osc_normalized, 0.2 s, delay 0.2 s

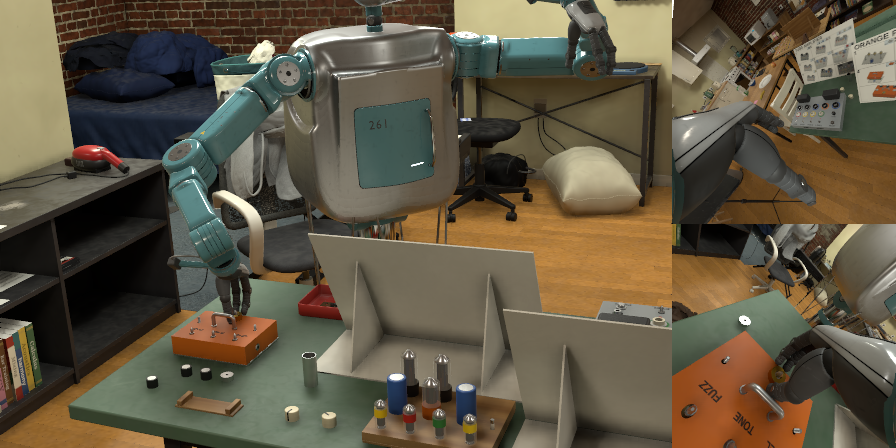R 300 -474 61, 0 0 -100, -75 66 0, 31, tips 15 24 125, 24 70 126, 6 69 125. L 415 315 492, 0 0 -100, -100 0 0, 96, tips 15 12 123, 21 -106 124, 4 -106 125. Base. Camera 1996 -953 807, -88 37 -31, 41 91 -6

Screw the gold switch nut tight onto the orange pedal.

[0.001, -0.002, 0.001, -0.003, 0.011, -0.029, 0.88, -0.001, 0.011, -0.008, 0.000, -0.010, 0.000, 0.000, -0.008, 0.000, 0.000, 0.000, 0.000, 0.000, 0.000, 0.000, -1.00, 0.000, 0.000, 0.000, 0.000, 0.000, 0.000, 0.000, 0.000, 0.000, 0.000, 0.000, 0.000]
